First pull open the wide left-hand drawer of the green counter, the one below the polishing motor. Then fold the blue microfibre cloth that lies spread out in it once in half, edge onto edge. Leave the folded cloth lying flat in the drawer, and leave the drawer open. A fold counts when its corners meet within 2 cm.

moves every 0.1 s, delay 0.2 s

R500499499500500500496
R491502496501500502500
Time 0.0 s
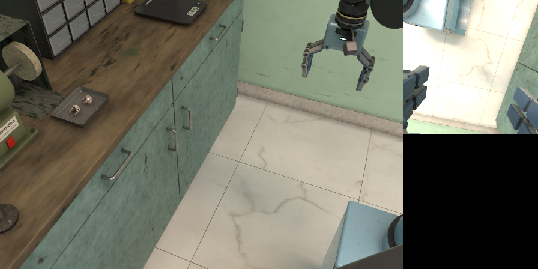C545 R579652447499600501408499539120

R478507492502500505490
R464512488504500508500
R453515485505500511492
R448517483505500513500
R446518483505500514492
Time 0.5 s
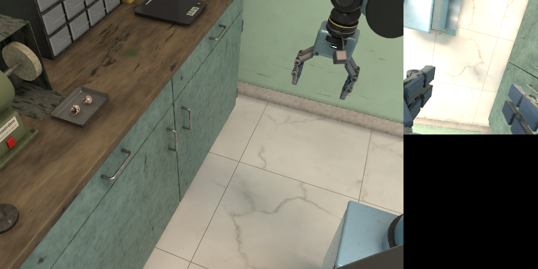C545 R569655444491600504408490539106

R445518483506500514500
R445518483506500514492
R446518482506500514500
R446518483505499514492
R446518483505499515500
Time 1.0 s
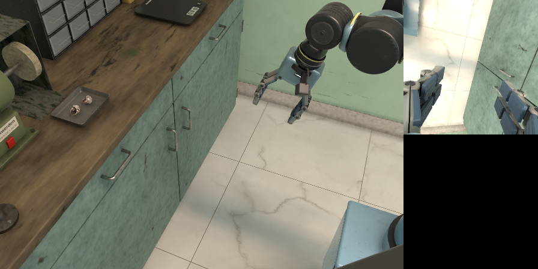C545 R542665436469594514414466537086

R445518483506500515493
R446518482506500515500
R446518482505500514492
R446518483505500514500
R446518483506499514493
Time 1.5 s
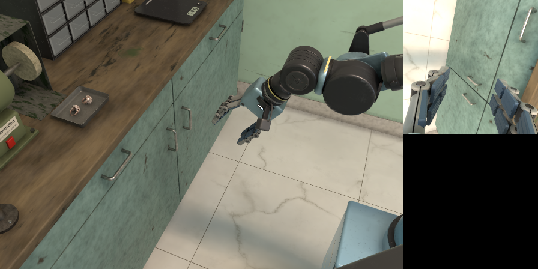C545 R515674428447581523425442532069

R446518483506499514500
R446518482505500513493
R446518482505500513500
R447519482506500513493
R448519483506499513500
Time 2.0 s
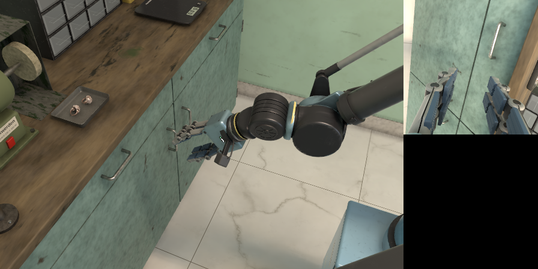C545 R488683419430564531441423525050

R449518484505499513497
R457515486504500510500
R468511489503500507500
R482506493502500504500
R492502496
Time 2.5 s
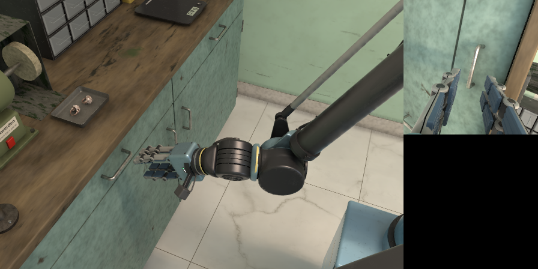C545 R463692412418545536459411517040

hold
hold
hold
hold
hold
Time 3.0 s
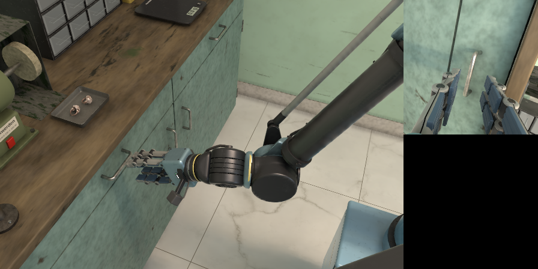C545 R460693411417542536461409516040

hold
R499499498
hold
hold
R498501500500500500497
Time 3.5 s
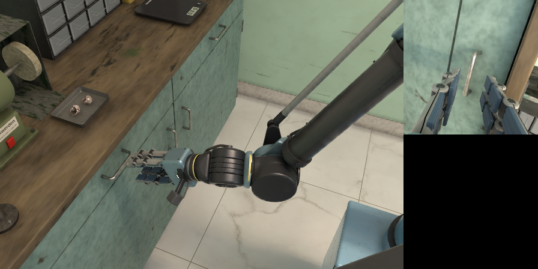C545 R460692410417542536461409517040

R489506504
R479511509
R474513511
R475513510
R478511508
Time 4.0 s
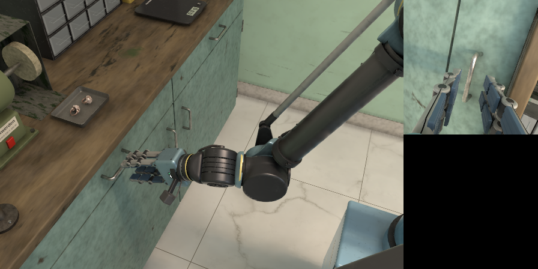C545 R455695413417542536461409517037

R482509506
R490504503
hold
hold
R500500499500500500463
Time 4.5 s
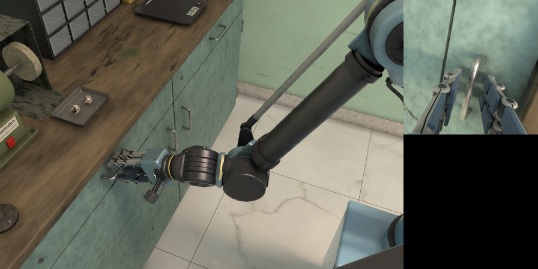C545 R446700417417542536461409517037

hold
hold
hold
hold
hold
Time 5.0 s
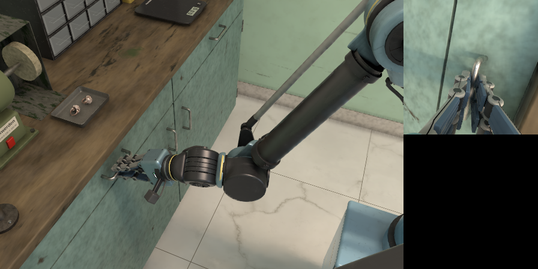C545 R446700417417543536461409517009

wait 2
R509498494500500499500
R519498490499500497500
R532497484498500494500
R540497481497500493500
R544496479497499492500
R545496479497499492500
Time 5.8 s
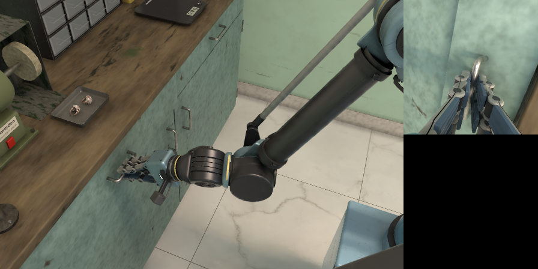C545 R452700414419547535457411519009

R546496478497500492500
R546496478497500492500
R545495479497500492500
R545492478497500493500
R545492478498500493500
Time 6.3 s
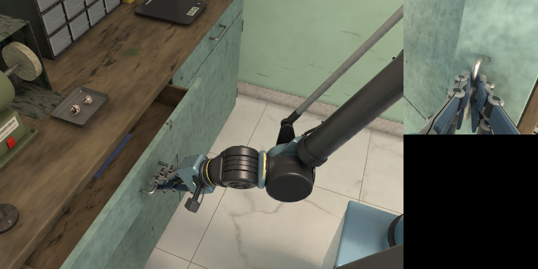C545 R475700405426560531445420524010

R546492478498499493500
R546492478497499493500
R545491478497499493500
R544491479498499493500
R545488479498499493500
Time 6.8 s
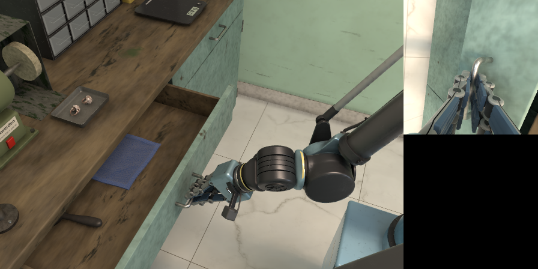C545 R498700395436572527434430529010

R540489481498499494500
R532498485498499495500
R524492488499499497500
R520492490499499497500
R510493494500499498500
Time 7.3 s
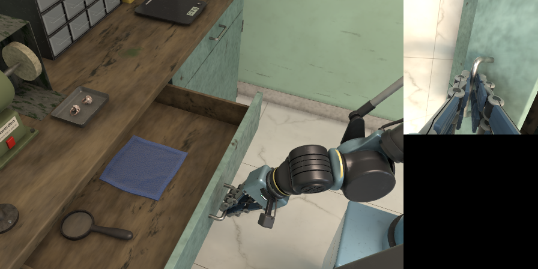C545 R518698386445580524427440532010

hold
R497507500
hold
hold
R500500499500500500500
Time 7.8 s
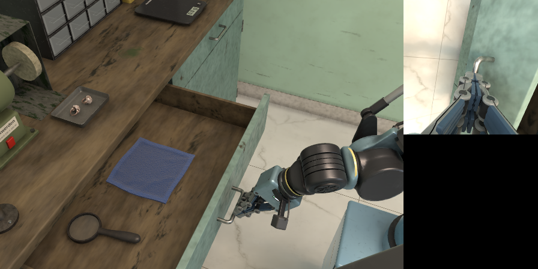C545 R523697384447582522425443532000

hold
hold
hold
hold
R500497498500500500510
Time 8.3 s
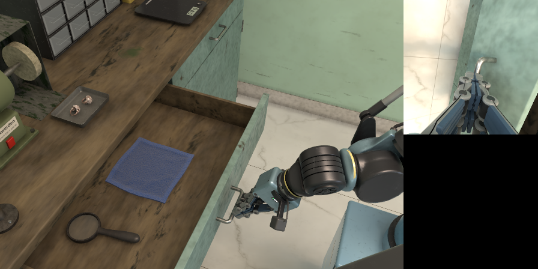C545 R522698384447582523425442532000

R505487497500500499507
R510474496499500497522
R508461499497500494500
R502453504496500490528
R492451511495501488500
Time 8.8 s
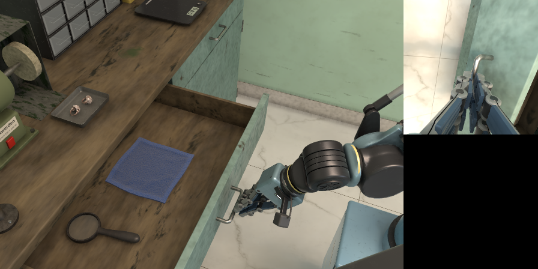C545 R525693383448583522424444532010

R482455518494501487507
R470470526494501487500
R461486531495500488500
R455497534496500490500
R454501534496501491500
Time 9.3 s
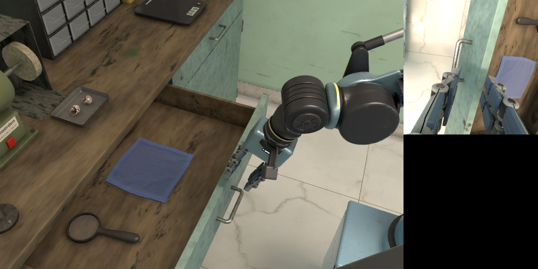C545 R519671390467593514415464538040

R454503533496501491500
R455503532497500491500
R456506532497500491500
R457512531497501491500
R463524525497501492500
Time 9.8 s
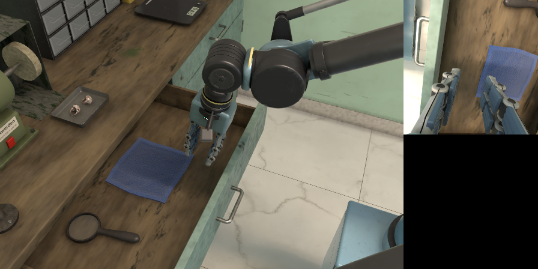C545 R496671408484598507410483540040

R471533518497500492500
R482533510497500494500
R490526504498500496500
R497514500
hold
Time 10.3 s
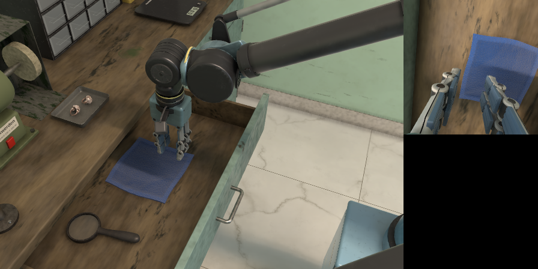C545 R479683420499600500409499541040

hold
hold
R500513500
R500528500
R500539501
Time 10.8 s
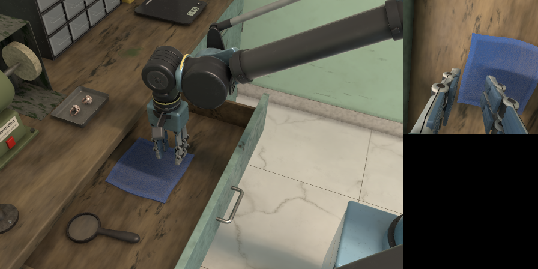C545 R478687420500600500409500541040

R500541500
R500536500
R500526500
R500513500
hold
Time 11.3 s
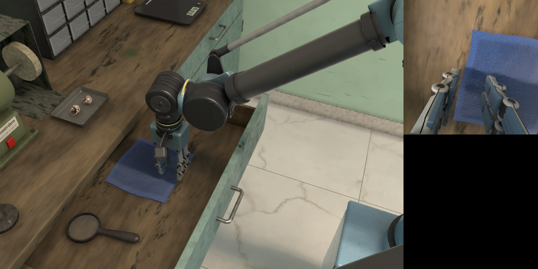C545 R479705420500600500409500541040

hold
hold
R500501499
R500503499
R499505499
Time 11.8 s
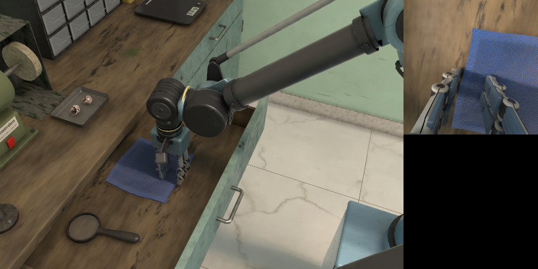C545 R479708421500600500409500541040

R499505499
R500506499
R500506499
R500506499
R500499499
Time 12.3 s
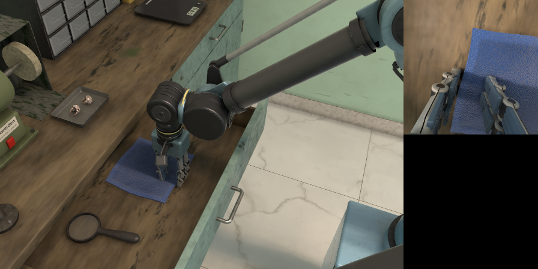C545 R479711420500600500409500541040

hold
hold
hold
hold
hold
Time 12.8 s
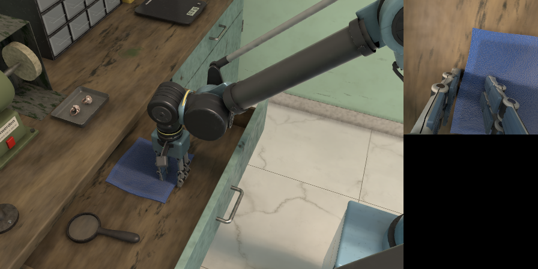C545 R479711420500600500409500541040

R499502500
R499504500500500500460
hold
R500503499
hold
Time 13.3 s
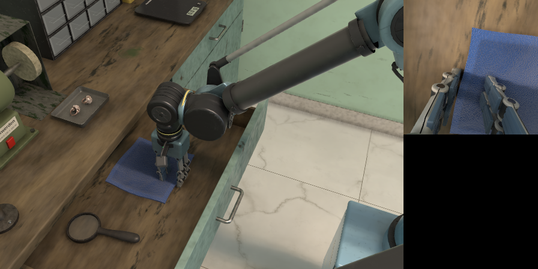C545 R478711420499600500409499541040

R500502499500500499500
R500502499
R501500499
R505492497
R510483495
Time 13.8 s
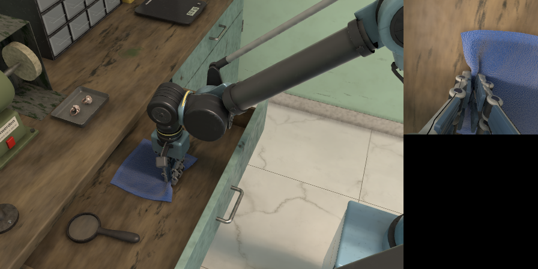C545 R478711420500600500409500541008

R518480491
R524484488
R524490487
R520495490
R511498494
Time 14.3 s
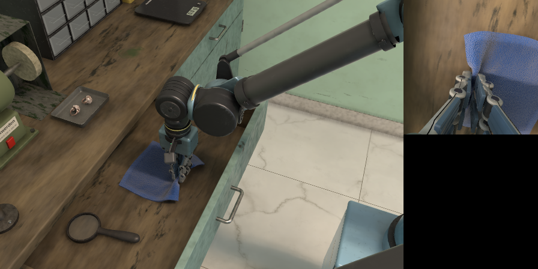C545 R485705417500600500409500541007

hold
hold
hold
hold
R492492504500502500500
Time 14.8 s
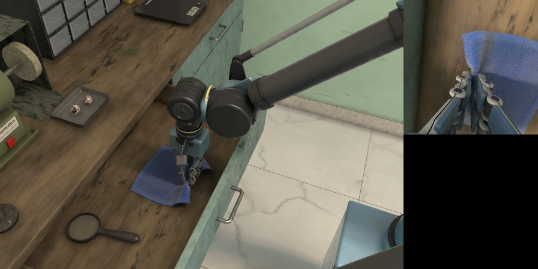C545 R491704415500600500409500541007

R483486508500503500500
R475483511
R472486512500501500500
R471493513
R471502513
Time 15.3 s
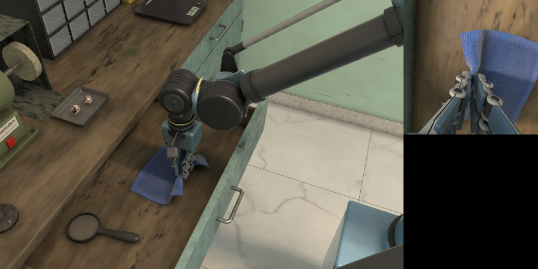C545 R485699418500600500410500543007

R472512513
R474518511
R480519509
R486515506
R493509503
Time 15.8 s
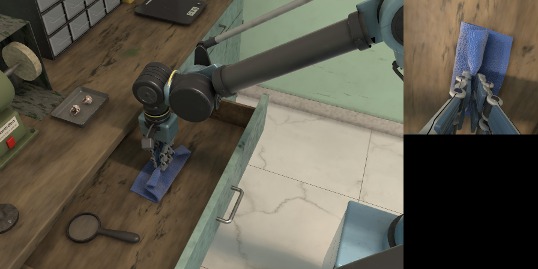C545 R471701425500600500410501544007

hold
hold
hold
R500499499500500500523
hold
